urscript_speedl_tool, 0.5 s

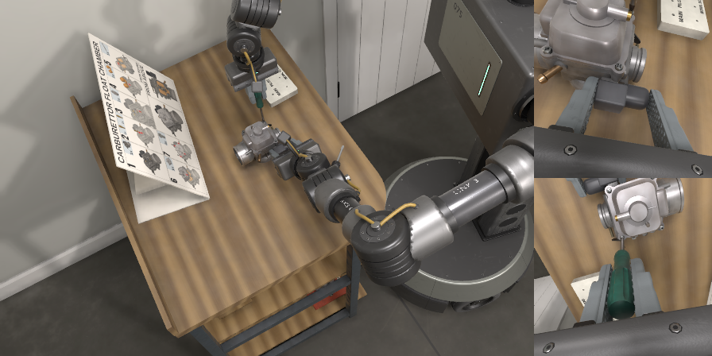R -148 1027 814, 0 100 0, -90 0 -43, 18. L -97 1156 741, -40 58 72, 87 0 49, 50. Base. Camera 1989, -10 86 49, 99 12 0

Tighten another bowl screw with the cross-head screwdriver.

speedl(in_tool([0.006, -0.008, 0.002, -0.01, 0.00, 2.13]), a=5) # right
rq_move(236) # right
speedl(in_tool([0.000, 0.000, 0.000, 0.00, 0.00, 0.00]), a=5) # left
rq_move(160) # left
set_base([0.000, 0.000, 0.000])
